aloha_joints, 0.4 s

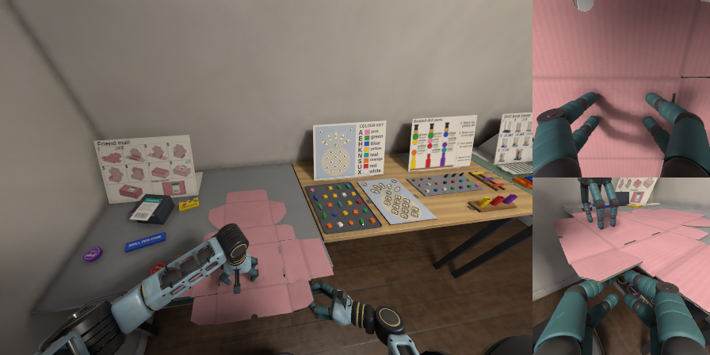R joints -37 4 16 101 91 -65 -17, 302 -181 764, 55 75 -36, 81 -59 0, 5, tips 19 -11 131, 19 11 131, -19 11 131, -19 -11 131. L joints 34 19 -64 97 39 -95 -29, 386 39 797, 0 0 -100, 2 100 0, 63, tips 19 39 131, 19 -40 131, -19 -39 131, -19 39 131. Torso joints 736. Base. Camera 132 -13 1445, 75 -11 -65, -15 -99 0
[0.601, 0.332, -1.123, 1.684, 0.681, -1.661, -0.503, 0.56, 0.019, 0.039, 0.131, 0.019, -0.040, 0.131, -0.019, -0.039, 0.131, -0.019, 0.039, 0.131, -0.643, 0.070, 0.287, 1.760, 1.581, -1.130, -0.291, 0.05, 0.019, -0.011, 0.131, 0.019, 0.011, 0.131, -0.019, 0.011, 0.131, -0.019, -0.011, 0.131, 0.736, 0.000, 0.000, 0.000]

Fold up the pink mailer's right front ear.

[0.592, 0.332, -1.130, 1.663, 0.674, -1.640, -0.507, 0.61, 0.019, 0.041, 0.132, 0.019, -0.044, 0.132, -0.019, -0.044, 0.131, -0.019, 0.041, 0.131, -0.689, 0.193, 0.150, 2.196, 1.085, -1.139, 0.307, 0.04, 0.019, -0.011, 0.131, 0.019, 0.011, 0.132, -0.019, 0.011, 0.131, -0.019, -0.011, 0.131, 0.735, 0.000, 0.000, 0.000]
